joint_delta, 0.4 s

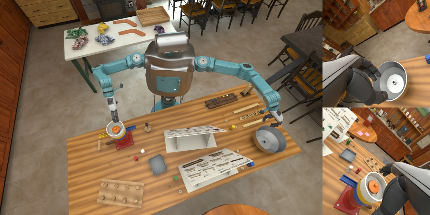R joints 70 71 -38 118 78 -84 26, 469 -328 338, 0 0 -100, 97 26 0, 96, tips 15 -27 114, 21 120 115, 5 121 116. L joints 78 86 -57 75 58 -78 48, 433 706 298, 0 0 -100, -50 -87 0, 38, tips 15 -20 124, 24 -73 125, 6 -73 125. Torso joints 314. Base. Camera 911 40 1233, -49 -7 -87, -10 99 -2

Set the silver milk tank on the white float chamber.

R499500500497500501497500t500500500i500500500m500500500 L500500500502499498502501t500500500i500500500m500500500 B485603470
